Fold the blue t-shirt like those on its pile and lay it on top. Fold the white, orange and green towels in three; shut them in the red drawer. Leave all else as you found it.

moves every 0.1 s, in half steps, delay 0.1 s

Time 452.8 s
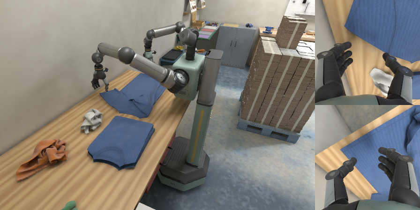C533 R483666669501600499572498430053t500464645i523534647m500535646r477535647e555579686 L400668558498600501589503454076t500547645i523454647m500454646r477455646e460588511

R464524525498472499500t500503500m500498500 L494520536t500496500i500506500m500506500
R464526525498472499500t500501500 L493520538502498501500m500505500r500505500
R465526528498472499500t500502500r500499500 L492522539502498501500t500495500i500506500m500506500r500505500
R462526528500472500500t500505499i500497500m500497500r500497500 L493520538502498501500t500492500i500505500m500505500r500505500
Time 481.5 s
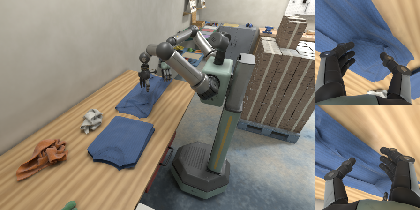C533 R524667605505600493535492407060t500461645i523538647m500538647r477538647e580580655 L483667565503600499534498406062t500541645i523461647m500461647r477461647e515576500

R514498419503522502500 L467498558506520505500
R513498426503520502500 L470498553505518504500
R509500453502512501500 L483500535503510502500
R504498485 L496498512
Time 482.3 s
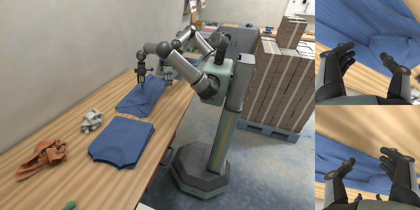C533 R527666586501600495518495402060t500461645i523538647m500538647r477539647e573579646 L475667579499600503518503402062t500541645i523461647m500461647r477461647e515578513

B500500499
B503500492
B509500480
B516500465
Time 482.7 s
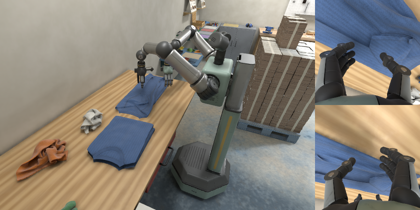C533 R527666586501600495517495402060t500461645i523538647m500538647r477539647e574579647 L475667581499600503517503401062t500541645i523461647m500461647r477461647e514578514

B522499453
B528499442
B531499434
B532499430
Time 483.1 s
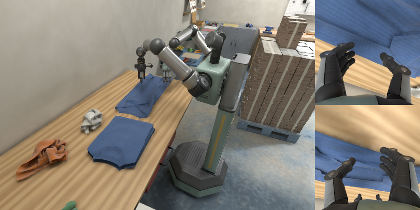C533 R525667603501600495503495400060t500461645i523538647m500538647r477539647e580579656 L473667605500600503503503400062t500541645i523461647m500461647r477461647e503579533

B532498429
B532498429
B529498435
B526499442
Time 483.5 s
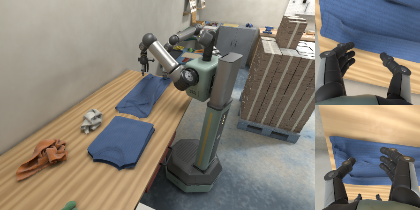C533 R528667629499600495482495402060t500461645i523538647m500538647r477539647e593579669 L478667642501600503481503402062t500541645i523461647m500461647r477461647e492578565

B521499453
L502496494 B516500465
B510500479
hold
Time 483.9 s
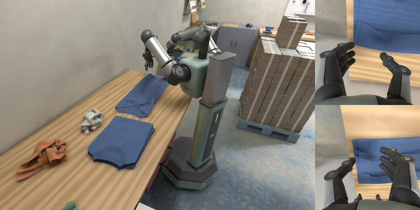C533 R534667647499600495467495406060t500461645i523538647m500538647r477539647e604579677 L486667667501600503467503406062t500541645i523461647m500461647r477461647e488578589

R501498496
hold
hold
hold
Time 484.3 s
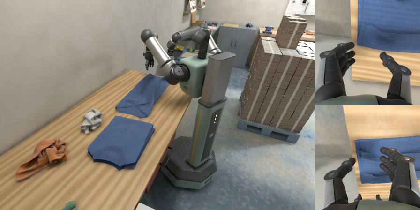C533 R535666648499600495466495406060t500461645i523538647m500538647r477539647e605579677 L486666668501600503466503406062t500541645i523461647m500461647r477461647e488578591

hold
hold
hold
R504510495 L501510496
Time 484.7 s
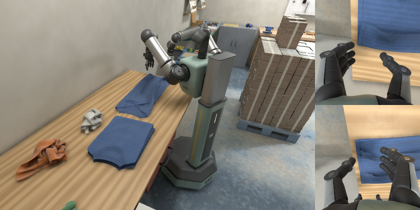C533 R534667648499600495466495406060t500461645i523538647m500538647r477539647e605579677 L486667669501600503466503406062t500541645i523461647m500461647r477461647e488578591

R505522494 L501522496
R505528494 L501528496
R505528494 L504526495
R506526492 L504526495
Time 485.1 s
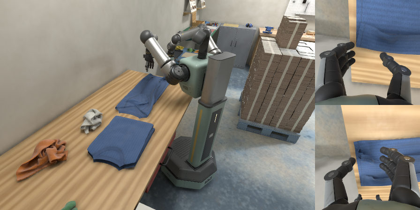C533 R535670648499600495466495406060t500461645i523538647m500538647r477539647e604581678 L486670668501600503466503406062t500541645i523461647m500461647r477461647e486580591

R505526494 L504526495
R504526495 L501526496
R504528495 L500526497
R505528497 L501528496
